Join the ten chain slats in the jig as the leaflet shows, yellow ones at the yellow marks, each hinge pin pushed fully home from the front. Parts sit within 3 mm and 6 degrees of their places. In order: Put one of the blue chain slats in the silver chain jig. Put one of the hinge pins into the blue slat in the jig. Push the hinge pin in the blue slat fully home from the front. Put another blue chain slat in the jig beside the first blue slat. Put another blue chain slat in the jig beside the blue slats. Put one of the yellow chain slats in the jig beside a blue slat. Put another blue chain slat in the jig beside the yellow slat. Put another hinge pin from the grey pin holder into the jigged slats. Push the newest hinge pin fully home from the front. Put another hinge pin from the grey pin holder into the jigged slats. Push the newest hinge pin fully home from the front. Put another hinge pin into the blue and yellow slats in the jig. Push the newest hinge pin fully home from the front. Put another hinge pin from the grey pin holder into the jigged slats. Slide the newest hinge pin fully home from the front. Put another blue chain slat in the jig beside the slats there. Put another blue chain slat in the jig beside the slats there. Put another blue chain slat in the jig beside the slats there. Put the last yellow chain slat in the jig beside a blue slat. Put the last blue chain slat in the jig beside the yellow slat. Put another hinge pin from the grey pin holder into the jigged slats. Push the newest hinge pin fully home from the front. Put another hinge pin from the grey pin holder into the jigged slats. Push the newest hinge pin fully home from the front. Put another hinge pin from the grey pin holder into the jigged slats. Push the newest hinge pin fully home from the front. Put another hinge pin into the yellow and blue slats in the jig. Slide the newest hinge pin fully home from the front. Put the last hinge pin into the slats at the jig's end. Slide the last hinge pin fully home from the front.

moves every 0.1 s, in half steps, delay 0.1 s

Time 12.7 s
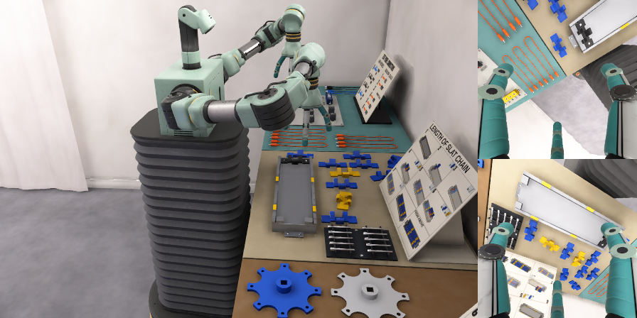C527 R548635556500600500519500598142t500418647i571541647m429541647e516592496 L548620659500600500481500402142t500582647i571459647m429459647e529588722

R497498499 L497498499
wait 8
R496498493500494500500t500501500i499500500m501500500 Lt500499500i499501500m501501500
R487504468500464500500t500509500i492496500m508496500 Lt500491500i492505500m508505500
R477508436500430500500t500512500i490494500m510494500 Lt500488500i490506500m510506500
R467514412500402500500t500511500i491494500m509494500 Lt500489500i490505500m510505500
R464514400502388499500t500508499i491495499m509495499 L495496496t500492500i490505500m509505500
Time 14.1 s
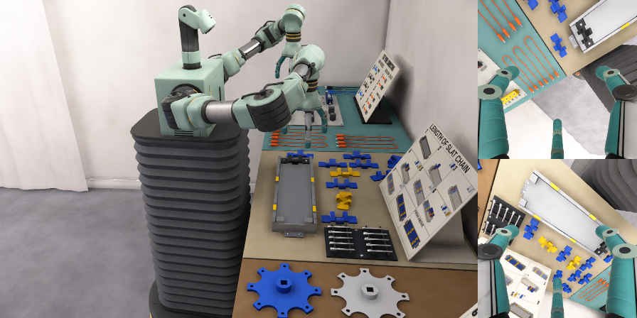C527 R545637547500600500483500599123t500431647i560535647m440535647e510592490 L548620660500600500481500402123t500569647i560465647m440465647e529588722

R462516396502384499500t500506500i491495500m509495500 Lt500494500i490505500m510505500
R463516398500382500500t500505500i491495500m509495500 L501500494500496500500t500495500i490506500m510506500
R463516398500382500500t500506500i490494500m510494500 L533522482500470500500t500495500i491506500m509506500
R464516400500382500500t500507500i490494500m510494500 L571546466500438500500t500493500i490506500m510506500
R464516400500382500500t500508500i490494500m510494500 L602570449500410500500t500492500i490506500m510506500
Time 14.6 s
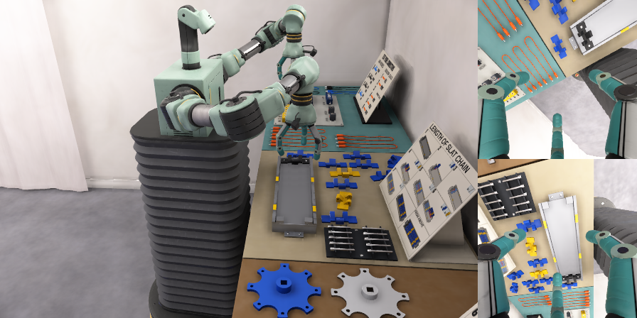C527 R538640529500600501423500563097t500440647i547527647m453527647e493591476 L552623657500600500493500400097t500561647i547473647m453473647e532589719

R466518399500382500500t500508500i490494498m510494498 L622582439502394499500t500492500i491505500m509505500
R465518397500382500500t500508500i490494494m510494494 L629588435502386499500t500492500i496502500m504502500
R463516398500382500500t500508500i490494490m510494490 L631590434502384499500t500491500i497502500m503502500
R462514399499382498500t500508500i489494488m511494488 L631590434501382497500t500491500
R463514401499382498500t500512494i490494491m510494491 L632590436501382497500t500499499i494503499m506503499e563574400
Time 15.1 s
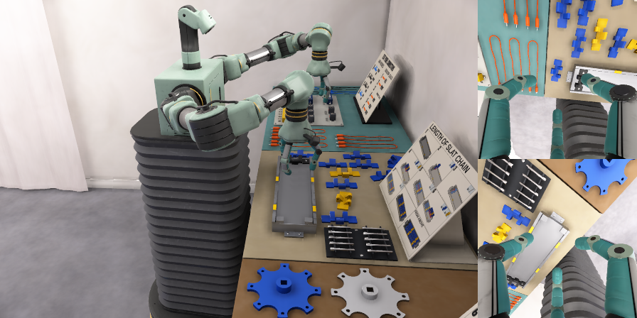C527 R532644509500600501401500489063t500452647i531518637m469518637e475593467 L577640644499600500563501422076t500548647i539478647m461478647e546600704

R463514401499382498500t500512491i490494495m510494495 L632590436501382497500t500489498i483510496m518510496e560572391
R464516400498382501500t500511489i491495499m509495499 L633592435501382497500t500496499i496502499m504502499
R465516402498380501500t500512491i489494500m511494500 L633590435501382497500t500498501i505497501m495497501
R465516402500382500500t500509494i490494500m510494500 L632590436501384497500t500503501e541542360
R467516408500388500500t500507497i495497499m505497499 L620584443501392497500e533530358
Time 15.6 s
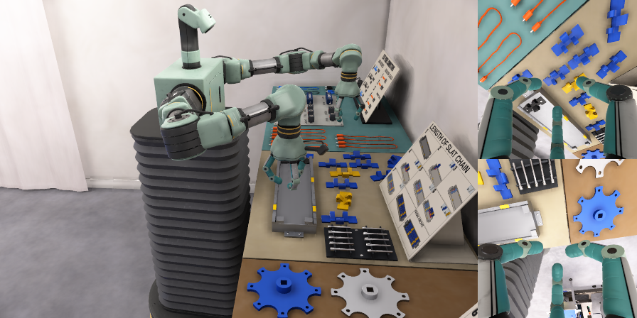C527 R524648487500600501445500416025t500472633i515508633m485508633e460596463 L606660630498600500600502499070t500544647i537479647m463479647e556613681

R468512414500396500500t500505499i496498499m504498499 L607574448501404497500e523514354
R473510432499416498500t500505500i498499500m502499500 L580554462501426497500
R482504459499446498500t500505500 L550530479500454496500
R490500483t500506500
Rt500506500
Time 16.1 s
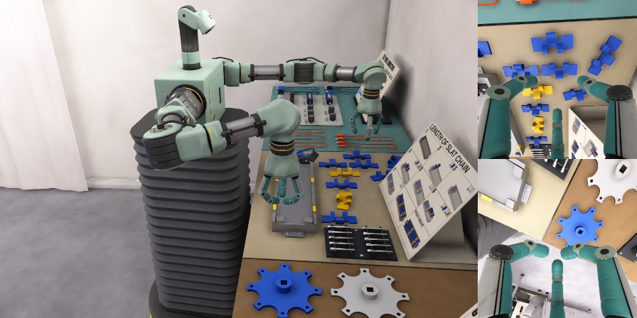C527 R520650476500600501487501401016t500480632i512507633m488507633e452600462 L619669623499600500593501538072t500544647i538478647m462478647e559615661

R498496504498498501500t500505500
hold
Rt500502499i496498498m504498498 L497498502500500500500
Rt500502500i500500499m500500499
R497496502t500502499i497498498m503498498
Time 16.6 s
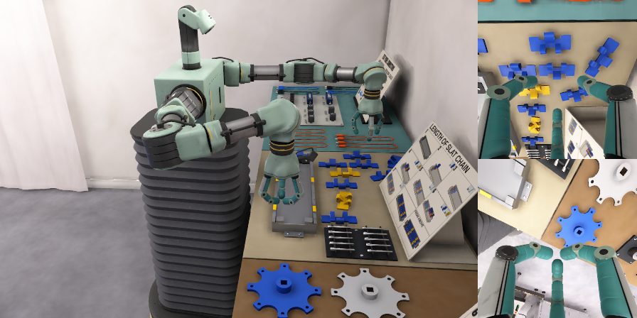C527 R521650476500600500487500401010t500485632i510506632m490506632e452600462 L619669623500600500592500538072t500544647i538478647m462478647e559615661

R495494503t500501501i502501501m498501501
hold
hold
hold
hold
hold
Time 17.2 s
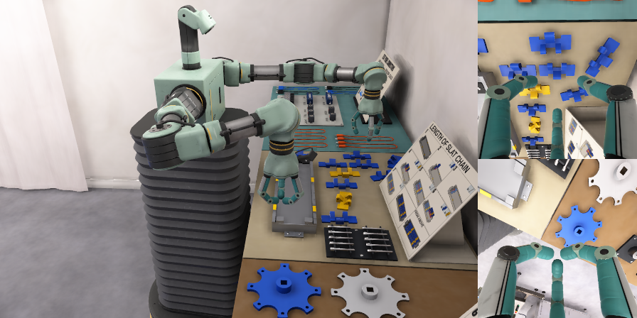C527 R520650476500600500487500401012t500486633i512507633m488507633e452600462 L619669623500600500592500538072t500544647i538478647m462478647e559615661

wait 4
R498496504 L493496504
R498494504 L493494504
hold
hold
hold
L495498503
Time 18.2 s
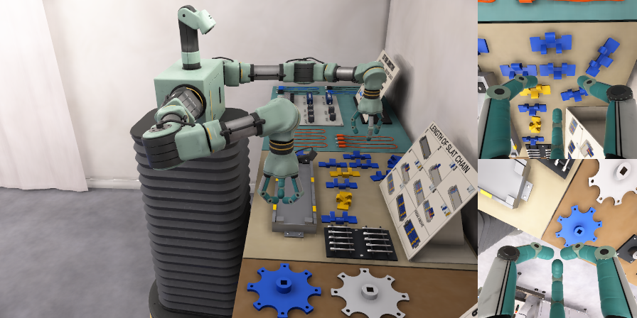C527 R520649476500600500487500401012t500486633i512507633m488507633e452600462 L618668623500600500592500538072t500544647i538478647m462478647e559615661

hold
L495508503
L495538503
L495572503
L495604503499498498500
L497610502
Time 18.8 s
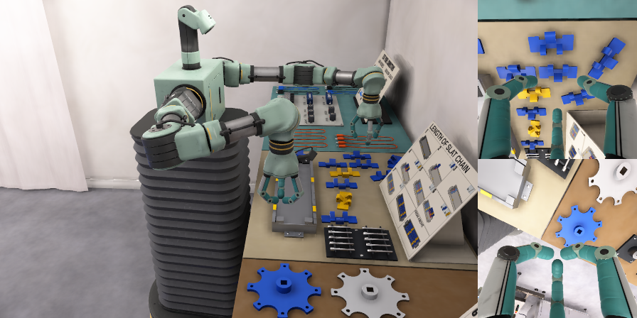C527 R520649476500600500487500401012t500486633i512507633m488507633e452600462 L618677623500600500592500538072t500544647i538478647m462478647e559620662

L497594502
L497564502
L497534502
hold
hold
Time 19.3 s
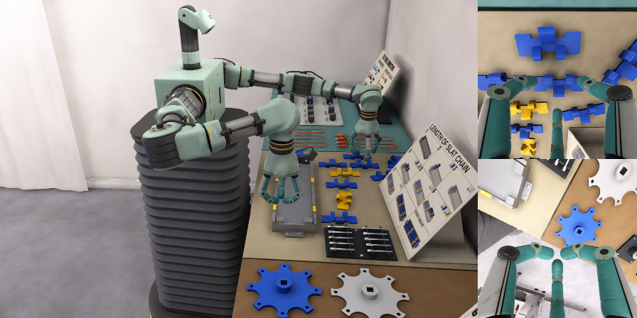C527 R520649476500600500487500401012t500486633i512507633m488507633e452600462 L618691623500600500592500539072t500544647i538478647m462478647e557628661

hold
hold
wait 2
L496466505500514500500
L495440508500532500500
L495430515502564499500
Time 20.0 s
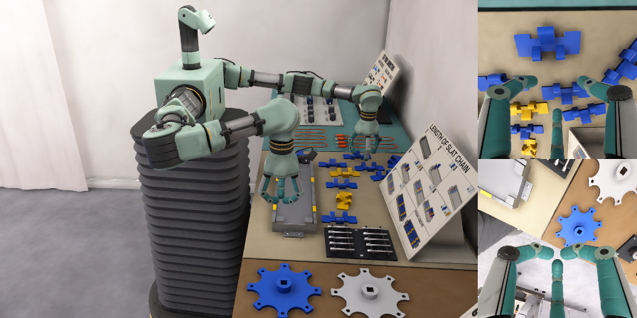C527 R520649476500600500487500401012t500486633i512507633m488507633e452600462 L618687624500600500594500534072t500544647i538478647m462478647e558626662

L494446520502592499500
L492470526500614500500
L493484528500622500500
L493494528500626500500
L494496525500628500500
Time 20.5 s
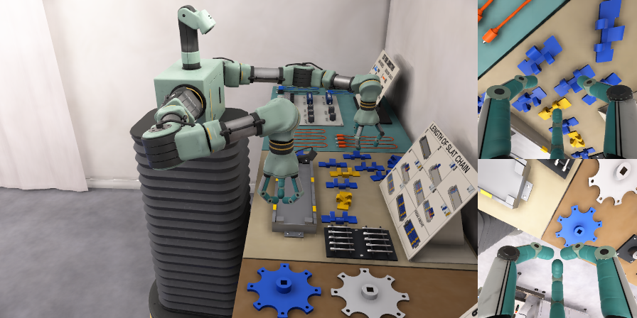C527 R520649476500600500487500401012t500486633i512507633m488507633e452600462 L617681628501600500593499464072t500544647i538478647m462478647e558620667

L494498525500628500500e500496512
L492498526501628502500
L492498526500628500500
L493498528500628500500
L495496526500628500500
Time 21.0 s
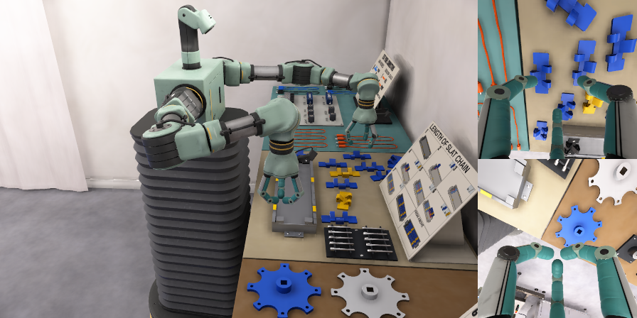C527 R520649476500600500487500401012t500486633i512507633m488507633e452600462 L617681632501600500532500405072t500544647i538478647m462478647e558618672

L495496526500626500500
L494496525500626500500
L492498526500628500500
L492498526500628500500
L493502528500626500500
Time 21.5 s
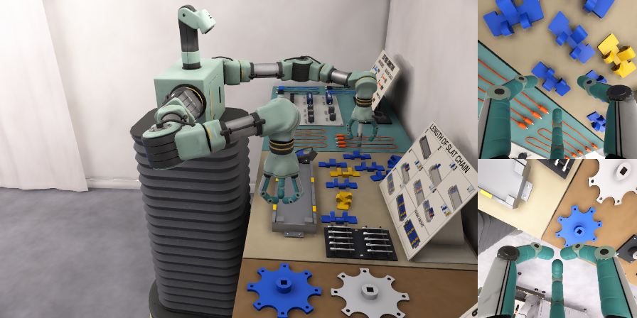C527 R520649476500600500487500401012t500486633i512507633m488507633e452600462 L616681637501600500449500414072t500544647i538478647m462478647e557615676

L493522523500610500500
L495544519500590500500
L496554512500558500500
L496552509500532500500
L498534504
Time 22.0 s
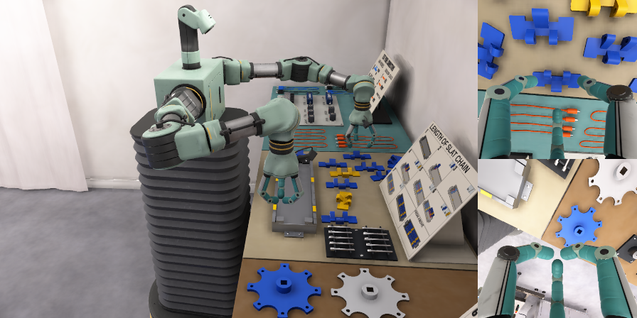C527 R520649476500600500487500401012t500486633i512507633m488507633e452600462 L616688640500600500410500456072t500544647i538478647m462478647e557618678

L497518502500504500500
L497504502
hold
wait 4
L498516501
L498536501
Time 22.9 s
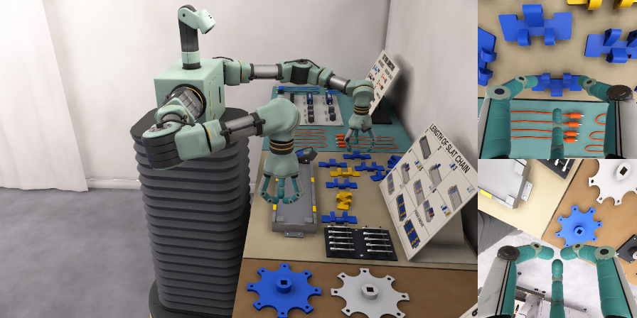C527 R520649476500600500487500401012t500486633i512507633m488507633e452600462 L616691640500600500410500457072t500544647i538478647m462478647e557619678

L498550501
L498552501
L498536501
hold
hold
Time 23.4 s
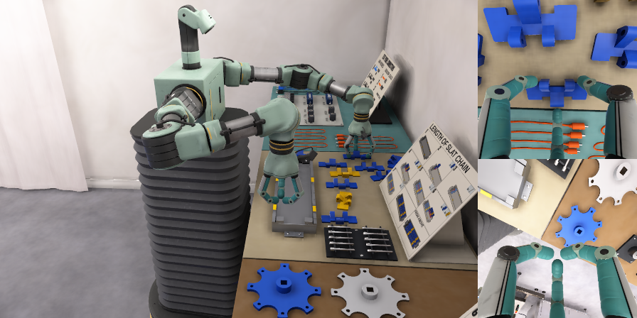C527 R520649476500600500487500401012t500486633i512507633m488507633e452600462 L616699640500600500410500457072t500544647i538478647m462478647e557624675

hold
hold
Lt500495500i496503500m505503500
hold
Lt500495500i495503500
Lt500499500i499500500m501501500
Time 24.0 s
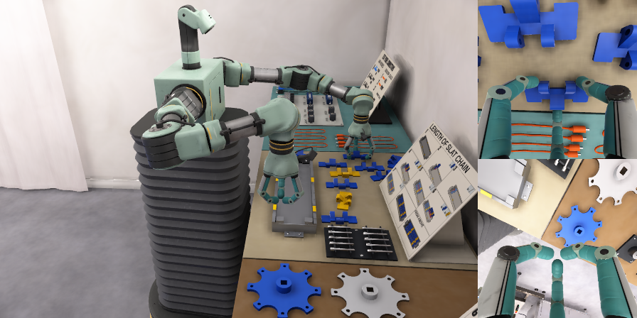C527 R520649476500600500487500401012t500486633i512507633m488507633e452600462 L616700640500600500410500457065t500540647i536480647m465480647e556625675

Lt500495499i493504498m507504498
Lt500489497i486508496m514508496
Lt500485496i482511494m518510494
hold
L497488502i483512495m512505497
L497470502
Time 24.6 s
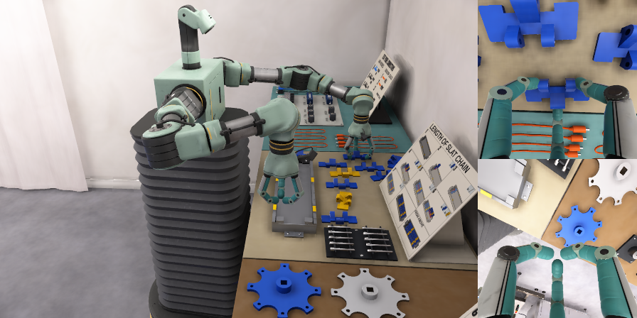C527 R520649476500600500487500401012t500486633i512507633m488507633e452600462 L616700640500600500410500457058t500538646i534480646m470483645e556624676

L497444502i484512495e502478503
L497414502500498500500m511505497
L485398498500484500500
L464394487500458500500
L439416477500428500500i484513495
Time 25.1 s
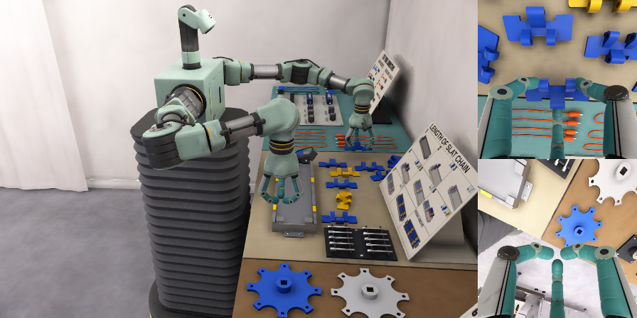C527 R520649476500600500487500401012t500486633i512507633m488507633e452600462 L615685639501600500413500451058t500538646i534480646m470483645e556616680

L420446469498404501500
L411474466498390501500
L407490463498384501500
L406496462500382500500
L406496462500380500500i485513495m510504498e494534513
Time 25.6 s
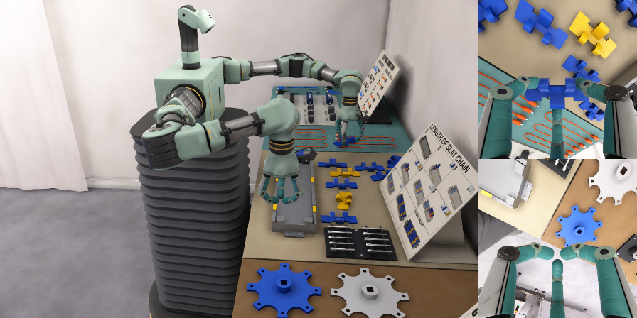C527 R520649476500600500487500401012t500486633i512507633m488507633e452600462 L598679632501600500466500406058t500538646i535481647m471483645e554615688

L405496460500380500500
L404498463498380501500
L406498462498380501500
L406498462498380501500i484514494
L406498462500380500500
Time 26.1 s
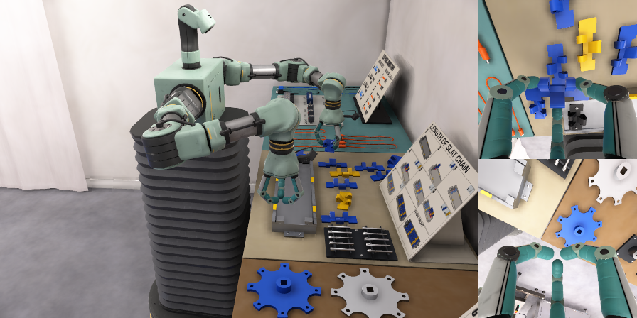C527 R520649476500600500487500401012t500486633i512507633m488507633e452599462 L580678624501600500544500410058t500538646i535481647m472483646e553623690

L406498462500380500500
L406498462500380500500e501554471
L405498460498380501500m508503498e502548468
L405498460498380501500e505532466
L406496462498380501500e508516463
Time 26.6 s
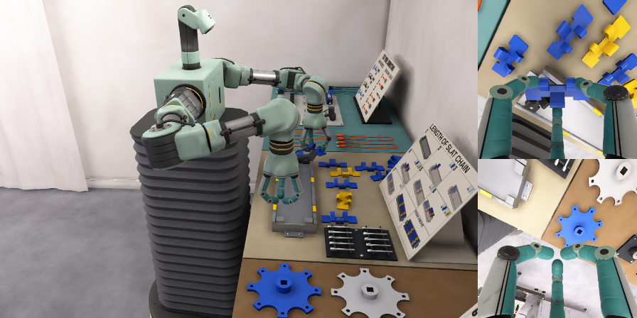C527 R520649476500600500487500401012t500486633i512507633m488507633e452600462 L561679616501600500596499471058t500538646i535481647m472483646e553632685

L410502464500386500500e508514460
L415516468501394502500e506518461
L433528475501416502500m507503498e504518465
L458534486499446503500e500516481
L480530494t501488497m506502499e499510494
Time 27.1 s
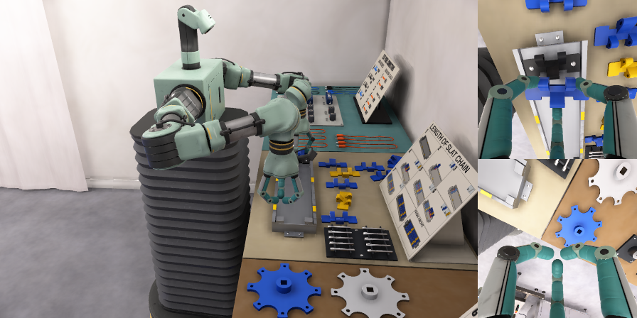C527 R520649476500600500487500401012t500486633i512507633m488507633e452600462 L547682610500600501594499535058t500538646i535481647m472483645e554634679

Le498506501
hold
hold
hold
hold
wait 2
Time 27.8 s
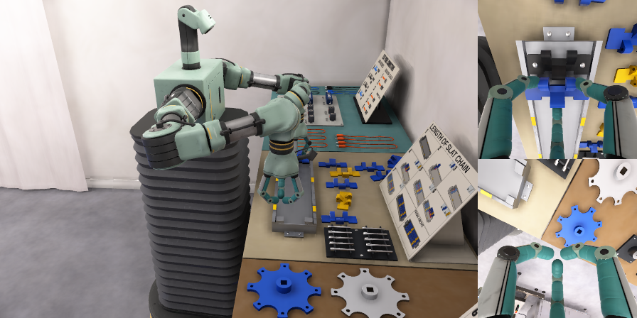C527 R520649476500600500487500401012t500486633i512507633m488507633e452600462 L546685610499600500592500539058t500538646i535481647m471483646e554635679

L501498502
hold
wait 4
Lt501488497i484515494m506502499
hold
hold
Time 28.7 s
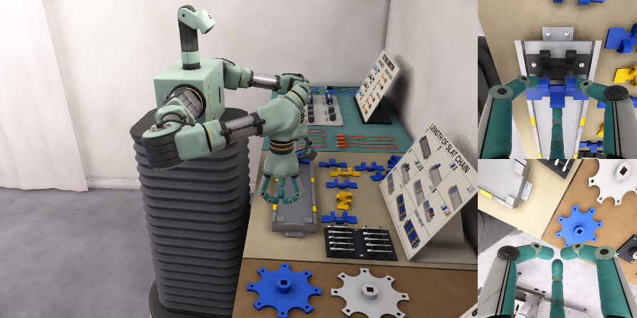C527 R520649476500600500487500401012t500486633i512507633m488507633e452600462 L546685610500600500592500539058t500538646i535481647m471483646e554635679

L499498503502500499500
L499500503506500499500
L499504503508502498500
L498508501
L498512501
L498514501
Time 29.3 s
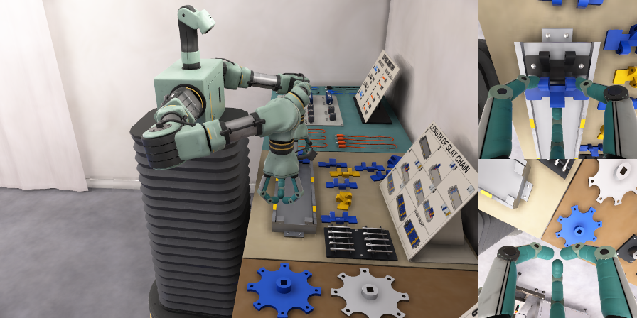C527 R520649476500600500487500401012t500486633i512507633m488507633e452600462 L546686610501600504592498538058t500538646i535481647m471483646e554634677

L499514503
L498514504
L498512504
L497512502
L498512501
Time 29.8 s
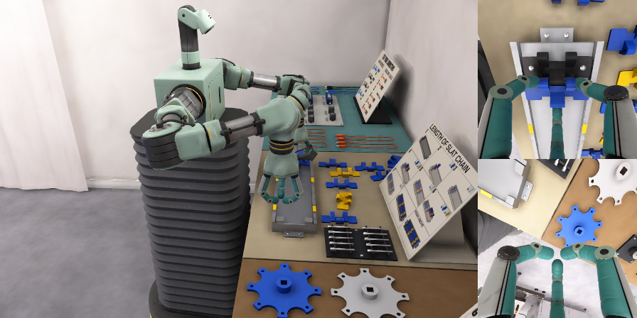C527 R520649476500600500487500401012t500486633i512507633m488507633e452600462 L546689610501600504592498538058t500538646i535481647m471483646e554636677

L498514501
L498512501
hold
hold
hold
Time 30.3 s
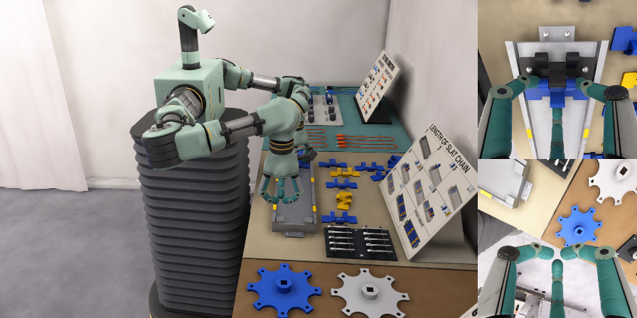C527 R520649476500600500487500401012t500486633i512507633m488507633e452600462 L546691610500600504592498538058t500538646i535482646m471483646e553638677

Lt500494499i492508498m503501500
Lt500499500i500500501m500500501
Lt500501500i501499500m499499500
Lt500502500i502499500m498498500
Lt500503500i503498500m497498500
L498500504t500504500i504498500m493496500
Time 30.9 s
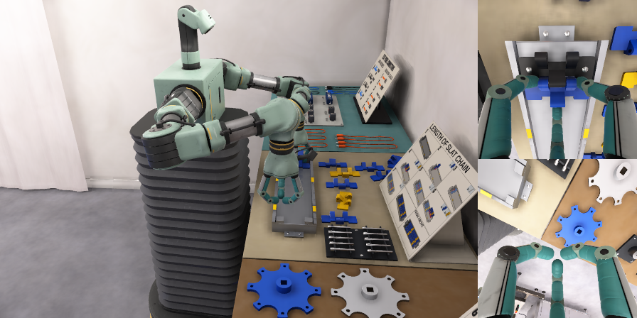C527 R520649476500600500487500401012t500486633i512507633m488507633e452600462 L546691610500600504592498538063t500541647i537480646m469482647e553638677

Lt500504500i504497500m493496500
Lt500502500i504496500
hold
Lt500499500i502497501
L498490504m499500500
L498474504
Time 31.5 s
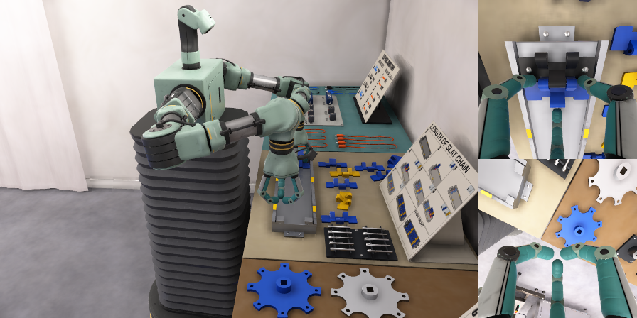C527 R520649476500600500487500401012t500486633i512507633m488507633e452600462 L546691610500600504592498538073t500544647i540477646m463478647e553638677

L500450512
L504428526i497502500
L511420559
L518424602
L524432638498500501500
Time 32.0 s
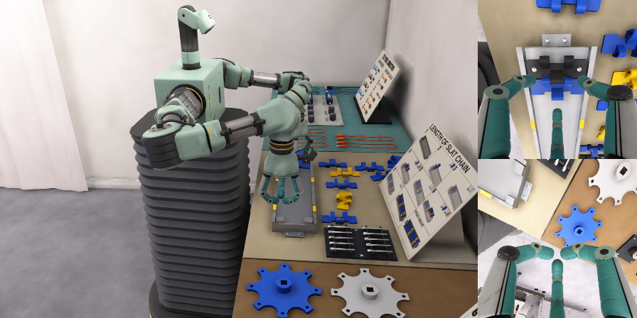C527 R520649476500600500487500401012t500486633i512507633m488507633e452600462 L547681615501600504592498538072t500544647i539477647m462478647e554629684

L527438659
L529442665
L529442665498500501500
R498498501 L529444663
L529442663
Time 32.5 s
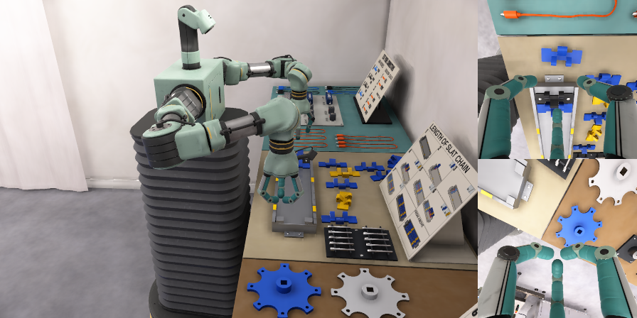C527 R520649476500600500487500401012t500486633i512507633m488507633e452600462 L554669645500600502592499538072t500544647i539477647m462478647e539619715

L529442663497500499500
L529442665
L529444665
L529444665
L528446661500498500500
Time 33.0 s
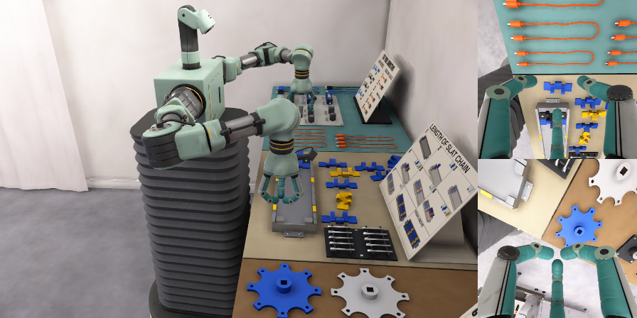C527 R520649476500600500487500401012t500486633i512507633m488507633e452600462 L560658677500600501592499538072t500544647i539477647m462478647e518611735

L526446653
L519456622500500500500
L510472578
hold
hold
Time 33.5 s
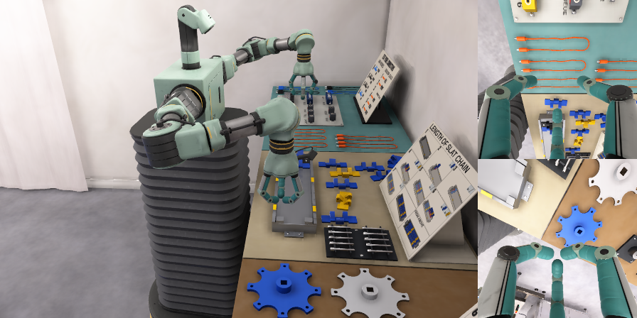C527 R520649477500600500487500401012t500486633i512507633m488507633e452600462 L565650702500600500592500539072t500544647i539478647m462478647e509608740

hold
hold
hold
hold
L497498499
L496498498
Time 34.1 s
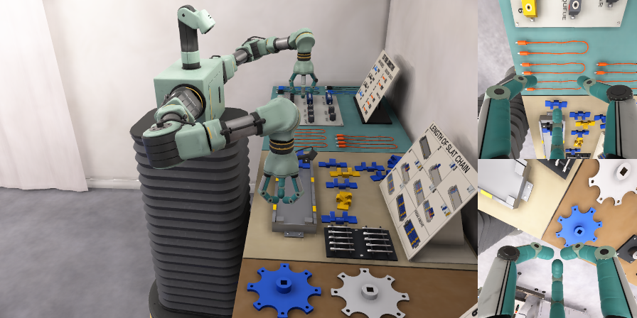C527 R520649476500600500487500401012t500486633i512507633m488507633e452600462 L565650702500600500592500539072t500544647i538478647m462478647e508608740

hold
hold
hold
hold
B497498495
B491494481
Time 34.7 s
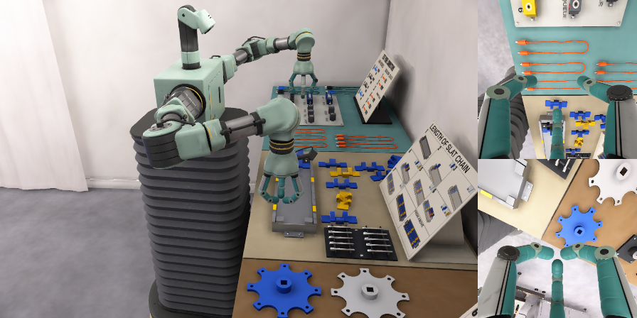C527 R520649476500600500487500401012t500486633i512507633m488507633e451600462 L565650702500600500592500538072t500544647i539478647m462478647e509608740

B482489464
B477486454
B477487456
L493492497 B484491470
hold
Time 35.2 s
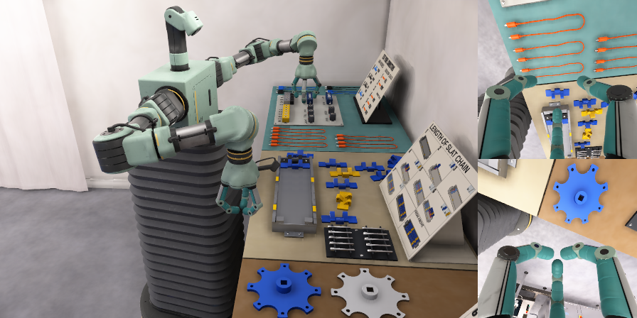C527 R489649463501600500474501403012t500486633i512507633m488507633e421600459 L564648681501600501597499526072t500544647i538478647m462478647e515608728

hold
hold
hold
hold
hold
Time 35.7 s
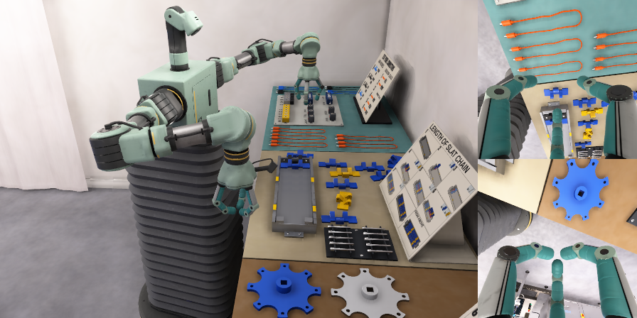C527 R491649465499600500474500403012t500486633i512507633m488507633e421600459 L567650682500600500597500526072t500544647i538478647m462478647e515608727

hold
hold
hold
hold
hold
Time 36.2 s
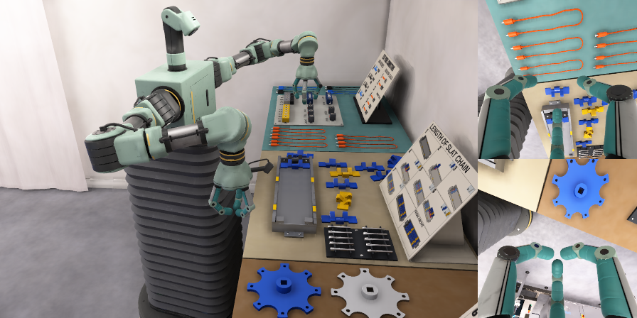C527 R491649464500600500474500403012t500486633i512507633m488507633e421599459 L566650681500600501597500526072t500544647i538478647m462478647e515608727

hold
hold
R532512522500498500500
R573528547499496498500
R615544573500494500500
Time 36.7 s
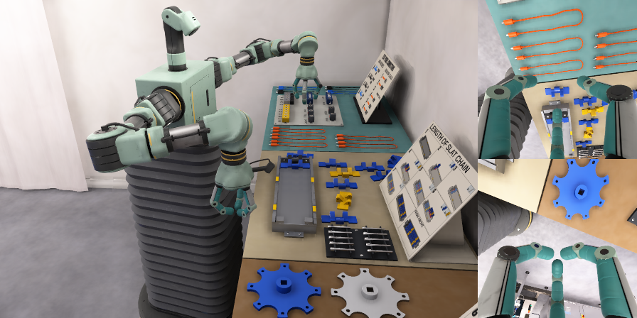C527 R494651466500600500475500403012t500486633i512507633m488507633e425598459 L565649682500600500597499526072t500544647i538478647m462478647e515608727

R635554586501494497500
R645558594502492499500
R646560596501492497500
R644558597501492497500
R646560596501492497500
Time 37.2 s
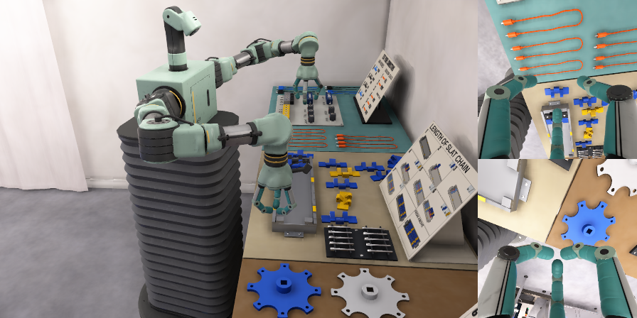C527 R523662483499600500479500402012t500486633i512507633m488507633e455597463 L566650682500600501597500526072t500544647i538478647m462478647e515608727

R647558598501492497500
R648560597501492497500
R648560597501492497500
R646560593501492497500
R633568587
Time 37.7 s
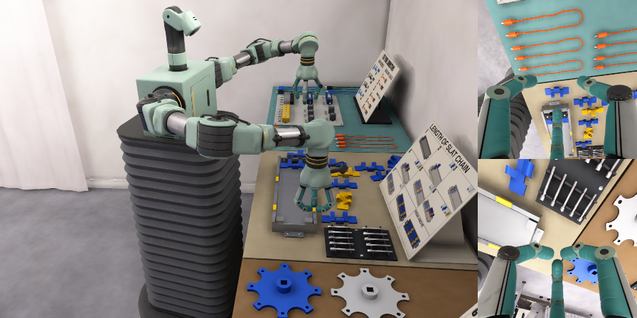C527 R552674502499600500485500401012t500486633i512507633m488507633e486603479 L566650682500600500597500526072t500544647i538478647m462478647e515608727

R617576576499494498500
R580588554
R547592530
R517582508
R503562501
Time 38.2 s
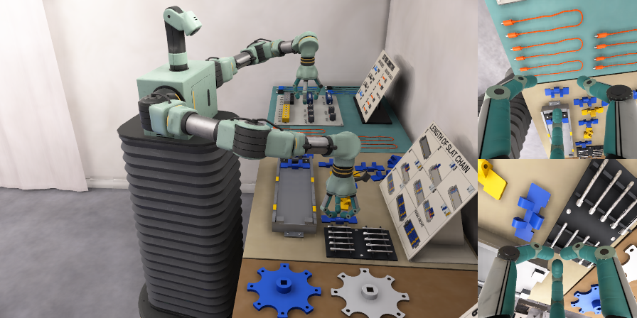C527 R569691512499600500487500401012t500486633i512507633m488507633e502615495 L566650682500600500597500526072t500544647i538478647m462478647e515608727

R498536497
hold
hold
hold
hold
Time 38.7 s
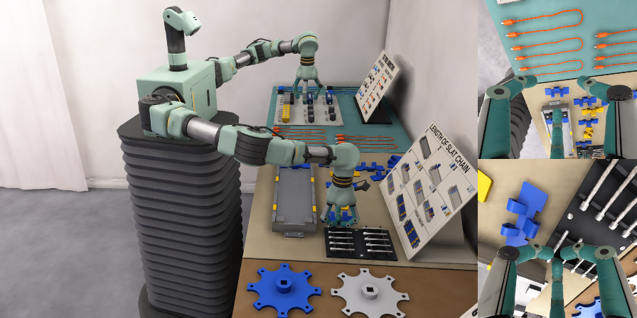C527 R569696512500600500487500401012t500486633i512507633m488507633e502618496 L566650682500600500597500526072t500544647i538478647m462478647e515608727

hold
hold
hold
R495498496
hold
R495498496
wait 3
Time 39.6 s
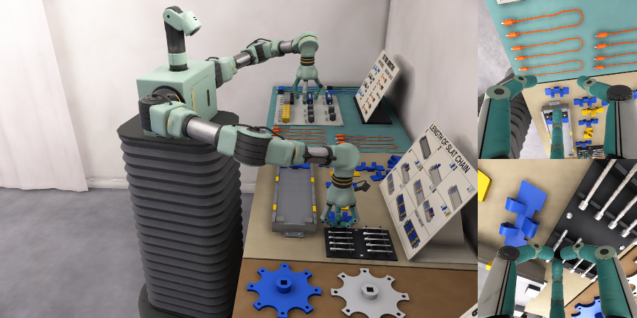C527 R569696511500600500487500401012t500486633i512507633m488507633e502618496 L566650682500600500597500526072t500544647i538478647m462478647e515608727

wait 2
R497498499
R497500499
R500504500
R500506500
R500506500
R498508501
R497510499
R497510499
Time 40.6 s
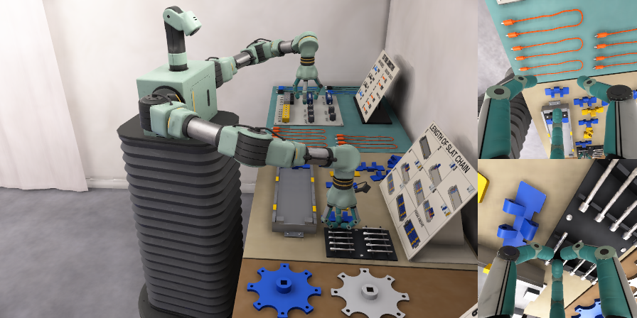C527 R569698512500600500487500401012t500486633i512507633m488507633e502620497 L566650682500600500597500526072t500544647i538478647m462478647e515608727

R497510499
R497510499
R497508499
hold
hold
